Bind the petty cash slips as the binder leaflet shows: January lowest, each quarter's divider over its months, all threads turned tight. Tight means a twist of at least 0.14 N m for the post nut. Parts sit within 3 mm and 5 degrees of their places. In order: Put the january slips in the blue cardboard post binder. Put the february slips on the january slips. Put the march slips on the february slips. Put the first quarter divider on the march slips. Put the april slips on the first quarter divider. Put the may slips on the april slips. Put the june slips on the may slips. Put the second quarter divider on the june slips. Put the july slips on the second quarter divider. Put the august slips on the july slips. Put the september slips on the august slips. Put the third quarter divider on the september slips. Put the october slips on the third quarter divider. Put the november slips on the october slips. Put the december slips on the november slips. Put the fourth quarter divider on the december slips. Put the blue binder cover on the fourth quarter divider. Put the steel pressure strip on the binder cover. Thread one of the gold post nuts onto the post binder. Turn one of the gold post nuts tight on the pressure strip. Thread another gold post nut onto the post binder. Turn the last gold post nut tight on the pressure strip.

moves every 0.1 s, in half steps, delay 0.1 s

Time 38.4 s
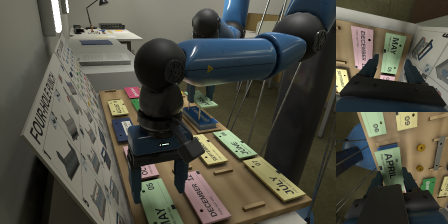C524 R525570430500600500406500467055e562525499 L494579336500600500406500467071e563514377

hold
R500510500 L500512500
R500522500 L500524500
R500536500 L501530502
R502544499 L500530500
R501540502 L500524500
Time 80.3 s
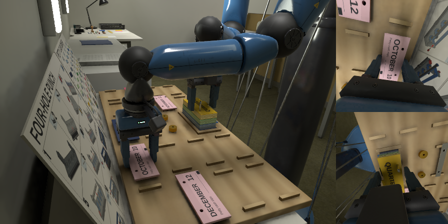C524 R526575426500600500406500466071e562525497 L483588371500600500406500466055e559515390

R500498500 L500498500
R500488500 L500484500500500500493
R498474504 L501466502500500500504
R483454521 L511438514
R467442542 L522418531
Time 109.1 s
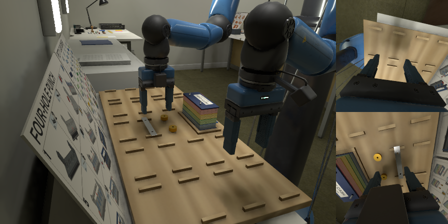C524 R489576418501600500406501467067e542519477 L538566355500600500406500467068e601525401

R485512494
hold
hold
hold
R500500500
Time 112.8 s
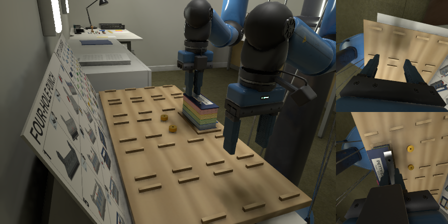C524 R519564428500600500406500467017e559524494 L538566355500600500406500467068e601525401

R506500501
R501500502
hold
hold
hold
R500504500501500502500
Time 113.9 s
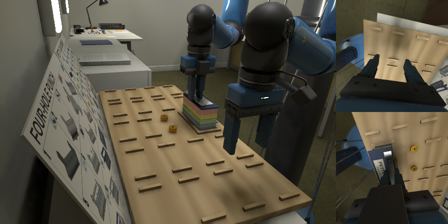C524 R521568428500600500406500467017e560525496 L538566355500600500406500467068e601525401

hold
hold
R501500502
R501498502
hold
R500502500
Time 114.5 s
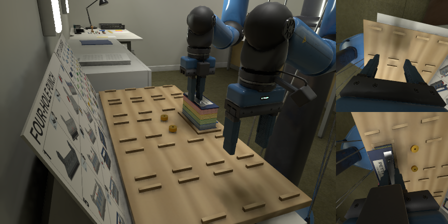C524 R521569429500600500406500467017e560525496 L538566355500600500406500467068e601525401

hold
R500502500
R500502500
hold
hold
R500500500500500500524
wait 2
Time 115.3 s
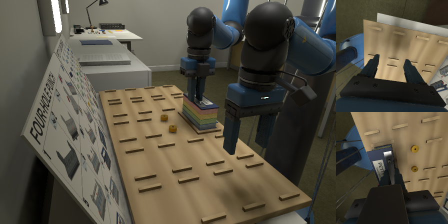C524 R521569429500600500406500467017e560525496 L538566355500600500406500467068e601525401

hold
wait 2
R501500502
hold
R500494500
R500484500
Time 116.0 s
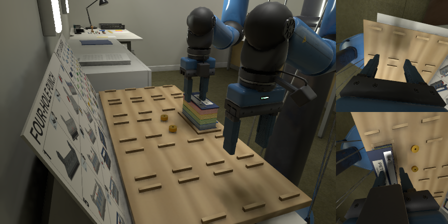C524 R521569429500600500406500467041e560525496 L538566355500600500406500467068e601525401

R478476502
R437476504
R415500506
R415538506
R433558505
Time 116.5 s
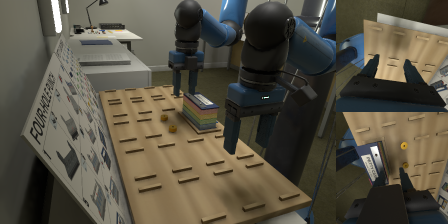C524 R512565429500600500406500467041e556524492 L538566355500600500406500467068e601525401

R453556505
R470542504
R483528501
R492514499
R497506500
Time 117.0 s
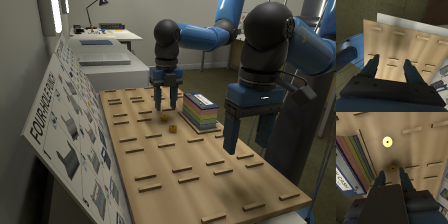C524 R497578431500600500406500467041e552523489 L538566355500600500406500467068e601525401

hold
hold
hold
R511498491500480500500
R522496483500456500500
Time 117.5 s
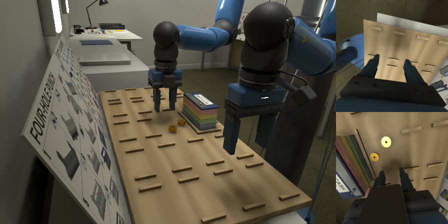C524 R497579431500600500406500465041e552523489 L538566355500600500406500467068e601525401

R528494478500436500500
R530494474499420498500
R530496474499414498500
R528496478498416501500
R520496484498430501500
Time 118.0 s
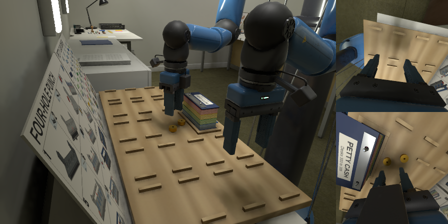C524 R505578424500600500451500413041e553523487 L538566355500600500406500467068e601525401

R513498490500448500500
R506500495500472500500
R502500499
hold
hold
R511510504
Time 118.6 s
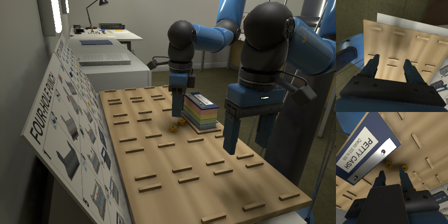C524 R507578422499600500482500402041e553523487 L538566355500600500406500467068e601525401

R519522508
R519520508
R512514506
R505518503499500498500
R503524500
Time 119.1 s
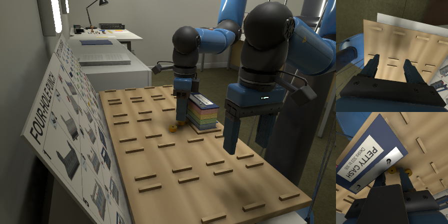C524 R511582423499600500481500402041e556524490 L538566355500600500406500467068e601525401

R500520500
R499512498
R500506500
hold
hold
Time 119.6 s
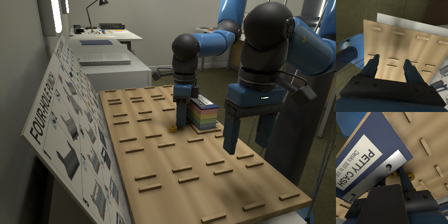C524 R511586423500600500481500402041e555524490 L538566355500600500406500467068e601525401

hold
R500500500500500500474
hold
hold
hold
hold
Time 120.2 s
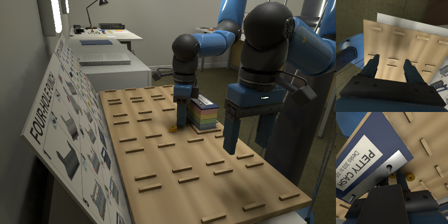C524 R511586423500600499481499402024e555524490 L538566355500600500406500467068e601525401

hold
R500492500500508500500
R500478500500522500500
R500452500502540499500
R500422500502556499500
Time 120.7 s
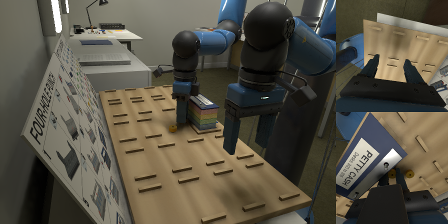C524 R511583423500600499470500405023e556524490 L538566355500600500406500467068e601525401

R497408510503564500500
R493412526503566500500
R488434540500566500500
R488466546500566500500
R488490540502558499500
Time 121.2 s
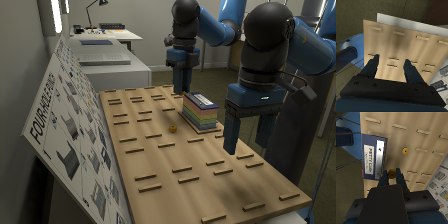C524 R509562429499600499420499440023e556524491 L538566355500600500406500467068e601525401

R492500529502546499500
R496500514500530500500
R498500504500512500500
hold
hold
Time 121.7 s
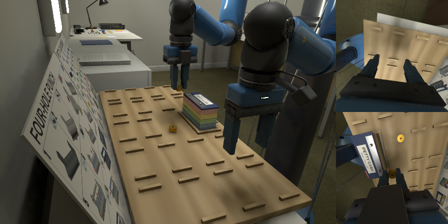C524 R508562435500600500406500467023e557524494 L538566355500600500406500467068e601525401

hold
R507498502
R514500504
R529500510
R541502516
R536502513
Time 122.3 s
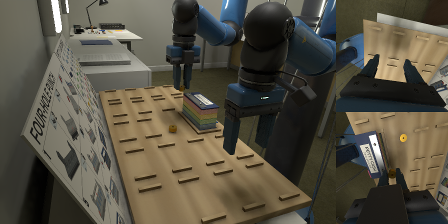C524 R511562436500600500406500466023e559524496 L538566355500600500406500467068e601525401

R523500507
R512500506
R507500502
R503504500
R500508500
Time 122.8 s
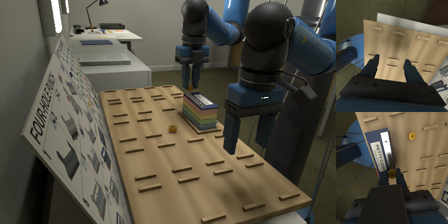C524 R517562438500600500406500466023e563525500 L538566355500600500406500467068e601525401

R500510500
R501510502
R501508502
R500506500
R500504500
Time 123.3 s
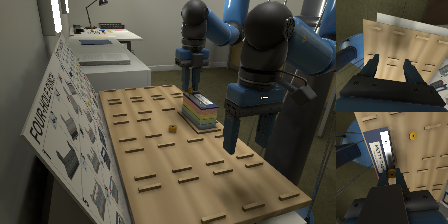C524 R517565438500600500406500466022e563525501 L538566355500600500406500467068e601525401

hold
hold
R500500500500546500500
R500500500502594499500
R500500500502608499500
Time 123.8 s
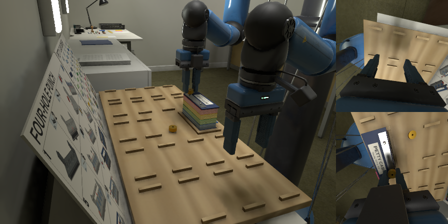C524 R517565438500600500402500480022e563525501 L538566355500600500406500467068e601525401

R500500500500608500500
R500500500500608500500
R500500500500610500500
R500500500500610500500
R500500500500608500500
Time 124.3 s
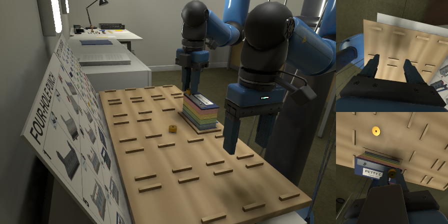C524 R517565438500600500434500575022e563525501 L538566356500600500406500467068e601525401

R502500499502608499500
R502500499502608499500
R502500499500608500500
R502500499500610500500
R502500499500608500500
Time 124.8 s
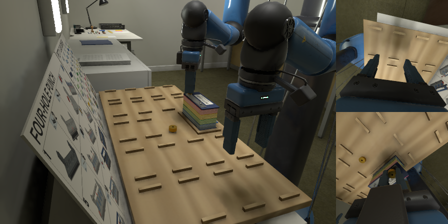C524 R517565438500600500531500595022e563525501 L538566356500600500406500467068e601525401

R502500499500608500500
R502500499500608500500
R502500499500610500500
R500500497500610500500
R500500497500604500500
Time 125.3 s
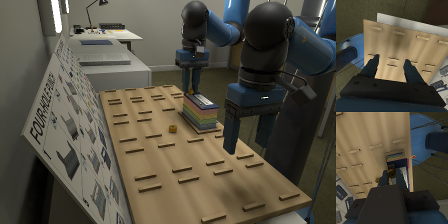C524 R517565439500600500598500520022e563525501 L538566356500600500406500467068e601525401

R500500497500582500500
R500500497500554500500
R500500497500528500500
hold
hold
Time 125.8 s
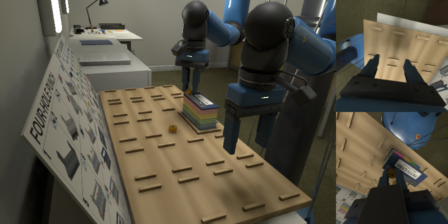C524 R518565439500600500590500457022e563525501 L538566356500600500406500467068e601525401

R500500497500498500510
R500500497500498500509
hold
hold
hold
R500500500
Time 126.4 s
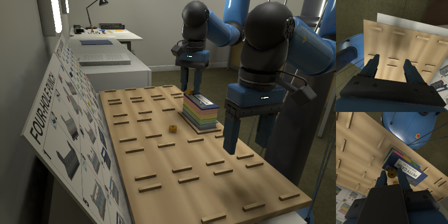C524 R518565438500600500590500456031e563525501 L538566355500600500406500466068e601525401

R500500500500492500500
R500500500500452500500
R500500500500408500500
R500500500500388500500
R500500500499384498500
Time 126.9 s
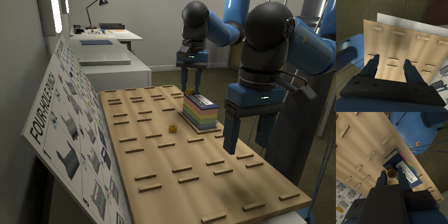C524 R518565438500600500600500491031e563525501 L538566355500600500406500467068e601525401

R500502500499384498500
R498502501500384500500
R500500500498384501500
R500500500498386501500
R500500500500386500500
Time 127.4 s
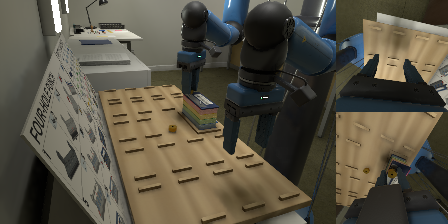C524 R517566438500600500552500585031e563525501 L538566355500600500406500467068e601525401

R500500500500384500500
R500500500500384500500
R501500502500386500500
R500500500500386500500
R500502500500384500500
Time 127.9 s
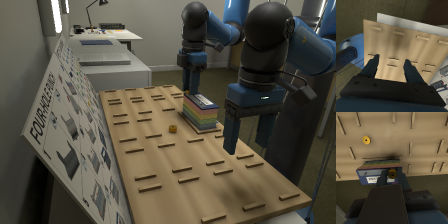C524 R517566438500600500447500585031e563525501 L538566355500600500406500467068e601525401

R500502500500384500500
R501500502500384500500
R500500500500384500500
R500500500500386500500
R500500500500386500500
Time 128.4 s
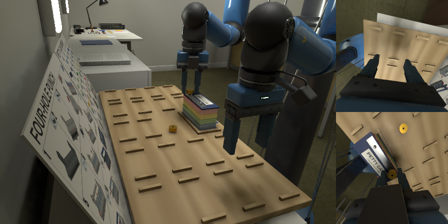C524 R517566438500600500400500501031e563525501 L538566355500600500406500467068e601525401

R500500500499384498500
R500500500499384498500
R500500500498386501500
R500502500498386501500
R501502502500386500500
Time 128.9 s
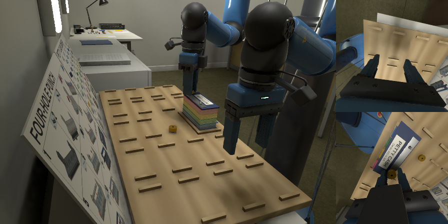C524 R517566438500600500465500406031e563525501 L538566355500600500406500467068e601525401

R500500500500384500500
R500500500498388501500
R500500500498414501500
R500500500500446500500
R500500500500472500500
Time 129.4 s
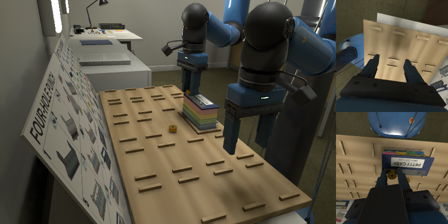C524 R517567438500600500556500417031e563525501 L538566355500600500406500467068e601525401

hold
hold
R500498500
R500498500500500500480
hold
hold
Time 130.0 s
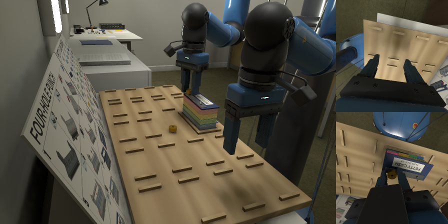C524 R517567438500600500570500429030e563525501 L538566355500600500406500467068e601525401

hold
R500500500500510500500
R500500500500550500500
R500500500500592500500
R500500500500612500500
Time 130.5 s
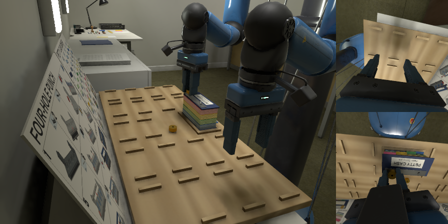C524 R517567438500600500549500413024e563525501 L538566355500600500406500467068e601525401

R502500499500616500500
R502500499500616500500
R502500499500614500500
R502500499502614499500
R502500499502614499500
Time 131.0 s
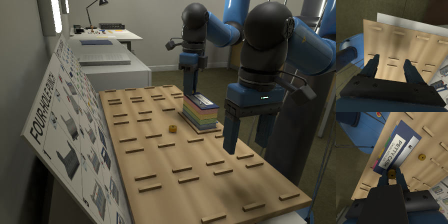C524 R517567438500600500444500417024e563525501 L538566356500600500406500467068e601525401

R502500499500616500500
R502500499500616500500
R500500497500616500500
R500500497500614500500
R500500497500614500500
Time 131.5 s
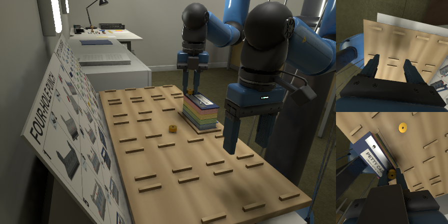C524 R517567438500600500401500514024e563525501 L538566356500600500406500467068e601525401

R499500498500616500500
R499500498500616500500
R499500498500616500500
R499500498500616500500
R499500498500614500500
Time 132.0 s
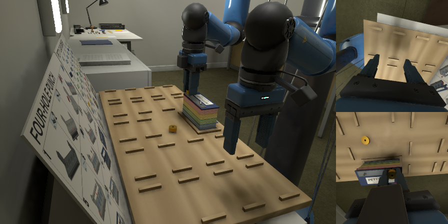C524 R517567438500600500458500591024e563525501 L538566355500600500406500466068e601525401

R500500500500616500500
R500500500500616500500
R500500500500616500500
R500500500500616500500
R500500500500614500500
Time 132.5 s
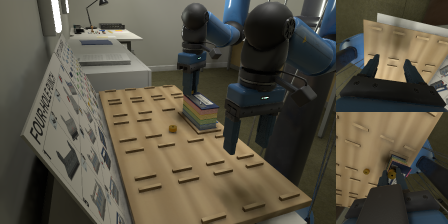C524 R517567438500600500571500571024e563525501 L538566355500600500406500466068e601525401

R500500500500614500500
R500500500500616500500
R500500500502612499500
R500500500502586499500
R500500500500556500500
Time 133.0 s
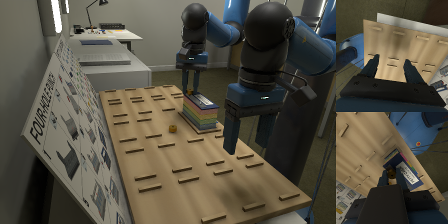C524 R517567438500600500596500473024e563525501 L538566355500600500406500467068e601525401

R500500500500528500500
hold
hold
R500500500500500500510
R500500500500500500507
hold
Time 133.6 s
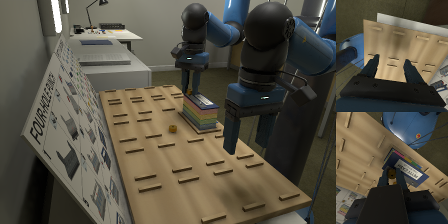C524 R517567438500600500590500456024e563525501 L538566355500600500406500467068e601525401

hold
R500500500499492498500
R500500500499450498500
R501500502500406500500
R501500502498388501500
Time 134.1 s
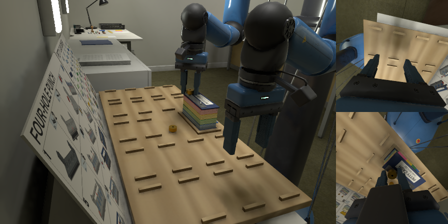C524 R517567438500600500596500471031e563525501 L538566355500600500406500467068e601525401

R500498500498386501500
R500498500500386500500
R500500500500386500500
R500500500500384500500
R500500500500384500500
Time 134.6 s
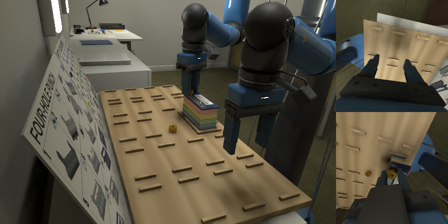C524 R517567438500600500570500571031e563525501 L538566355500600500406500467068e601525401

R500500500500384500500
R500500500500384500500
R500500500499386498500
R500498500499386498500
R500498500500384500500
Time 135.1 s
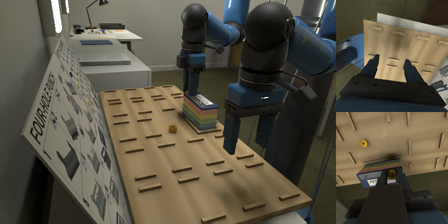C524 R517567438500600500467500594031e563525501 L538566355500600500406500467068e601525401

R500500500498384501500
R500500500498384501500
R500500500500386500500
R500500500500386500500
R500500500500386500500
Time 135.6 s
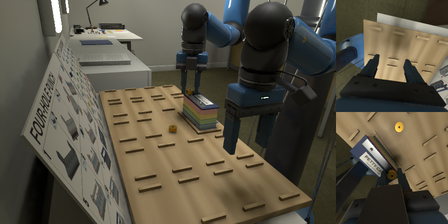C524 R517567438500600500400500502031e563525501 L538566355500600500406500467068e601525401

R501500502500384500500
R500498500498384501500
R500498500498384501500
R500500500500384500500
R500500500500386500500
